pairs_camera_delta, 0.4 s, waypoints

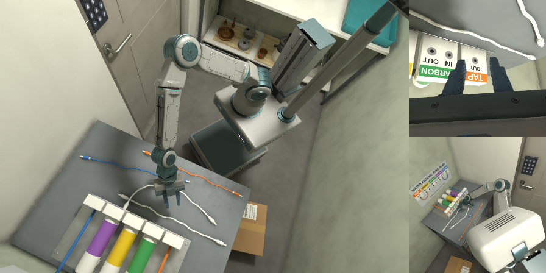R -127 266 859, 7 88 47, 96 -18 20, 34. Base. Camera 1004, 10 -36 -93

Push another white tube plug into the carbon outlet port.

position x=+88 y=+28 z=+16 rotation rx=+2.1 ry=-6.7 rz=-19.0 | base forward=+0 left=+0 turn_left=+0.0
